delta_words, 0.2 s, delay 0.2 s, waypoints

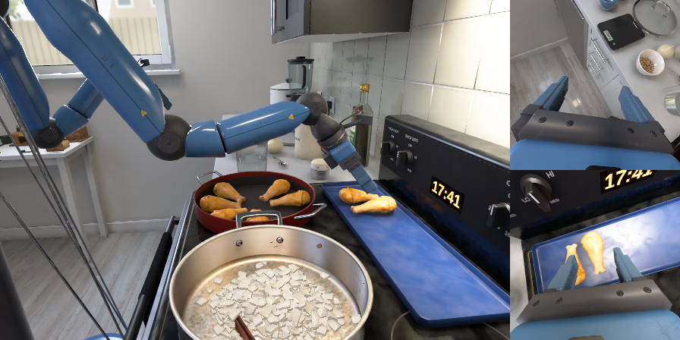R 259 296 716, 61 79 -3, -5 0 -100, 66. L -378 169 1234, 36 75 56, 84 0 -54, 94. Base. Camera 388, -1 34 94, 100 3 0

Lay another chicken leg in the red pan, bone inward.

R right 7 down 1 away 3 ccw 2 L right 0 tipnear 1 B500500500
